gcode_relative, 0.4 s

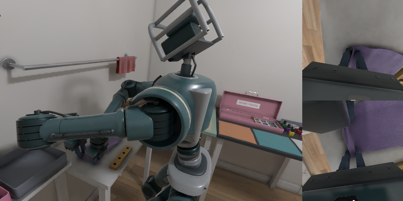R 365 124 16, 21 -11 -97, 1 -99 11, 18. L 458 124 17, -9 -12 -99, 1 -99 12, 20. Base. Camera -58 582 586, 32 -88 -36, -92 -38 10

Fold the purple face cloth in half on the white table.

T1 G91 G1 X-0.4 Y-2.7 Z0.1 A0.2 B0.2 C0.0 S10.3
T2 G91 G1 X-0.2 Y-4.0 Z0.2 A-0.2 B-0.3 C0.0 S10.9
